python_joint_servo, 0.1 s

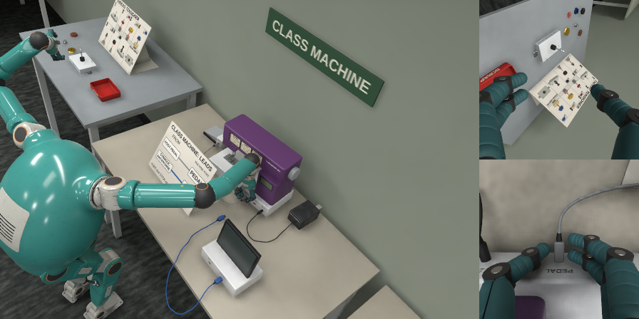R joints 108 86 -86 67 103 -83 -82, 573 -505 39, -1 -1 -100, 7 100 -1, 21, tips 0 -20 145, 12 19 147, -12 18 147. L joints -14 101 94 113 -114 109 69, 415 539 391, 61 55 -57, 26 54 80, 79, tips 0 49 145, 12 -47 147, -12 -48 147. Torso joints 357. Base. Camera -452 -1056 1418, 61 36 -70, 61 -78 13
right.servo_j([1.886, 1.496, -1.496, 1.161, 1.805, -1.452, -1.425])
right.gripper.move(0.021)
right.move_thumb(0.000, -0.020, 0.145)
right.move_index(0.012, 0.019, 0.147)
right.move_middle(-0.012, 0.018, 0.147)
left.servo_j([-0.250, 1.765, 1.635, 1.979, -1.981, 1.910, 1.205])
left.gripper.move(0.079)
left.move_thumb(0.000, 0.049, 0.145)
left.move_index(0.012, -0.047, 0.147)
left.move_middle(-0.012, -0.048, 0.147)
torso.move(0.357)
base.move(0.000, 0.000, 0.000)

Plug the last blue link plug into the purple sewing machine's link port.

right.servo_j([1.887, 1.499, -1.495, 1.165, 1.805, -1.453, -1.424])
right.gripper.move(0.025)
right.move_thumb(0.000, -0.023, 0.145)
right.move_index(0.012, 0.022, 0.147)
right.move_middle(-0.012, 0.022, 0.147)
left.move_thumb(0.000, 0.049, 0.146)
